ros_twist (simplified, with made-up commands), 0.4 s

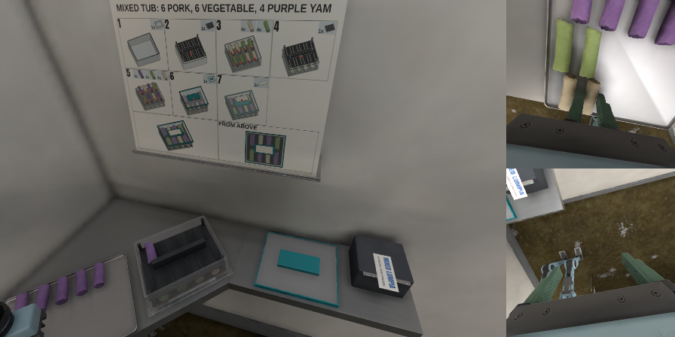R 329 -362 1023, 0 0 -100, 0 -100 0, 110. L 219 482 826, -1 0 -100, 69 -72 -1, 22. Base. Head 14 35. Camera 169 21 1389, 80 20 -57, 24 -97 0

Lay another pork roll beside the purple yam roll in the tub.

right_twist: {linear: {x: 0.000, y: 0.000, z: 0.000}, angular: {x: 0.00, y: 0.00, z: 0.00}}
right_gripper: {position: 0.110}
left_twist: {linear: {x: 0.000, y: 0.000, z: 0.016}, angular: {x: 0.00, y: 0.00, z: 0.00}}
left_gripper: {position: 0.019}
cmd_vel: {linear: {x: 0.000, y: 0.000}, angular: {z: 0.000}}
head: {pan: 0.00, tilt: 0.00}
